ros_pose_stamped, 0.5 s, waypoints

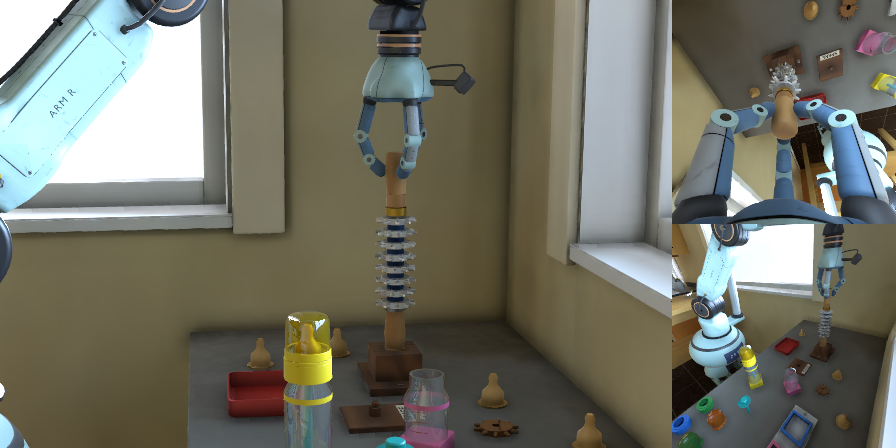R 534 164 1088, -1 1 -100, -81 -58 0, 25, tips 0 -20 147, 18 11 146, -18 10 147. Camera 77 -1182 1261, 26 95 -18, 96 -27 0
pose: {position: {x: 0.5340, y: 0.1641, z: 1.0883}, orientation: {x: -0.889, y: 0.458, z: 0.006, w: 0.003}}
gripper: {position: 0.0245}
thumb: {thumb_x: 0.0000, thumb_y: -0.0195, thumb_z: 0.1465}
index: {index_x: 0.0176, index_y: 0.0106, index_z: 0.1464}
middle: {middle_x: -0.0181, middle_y: 0.0100, middle_z: 0.1468}

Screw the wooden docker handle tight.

pose: {position: {x: 0.5340, y: 0.1640, z: 1.0888}, orientation: {x: -0.965, y: 0.260, z: 0.006, w: 0.002}}
gripper: {position: 0.0348}
thumb: {thumb_x: 0.0000, thumb_y: -0.0258, thumb_z: 0.1460}
index: {index_x: 0.0225, index_y: 0.0130, index_z: 0.1459}
middle: {middle_x: -0.0232, middle_y: 0.0125, middle_z: 0.1464}
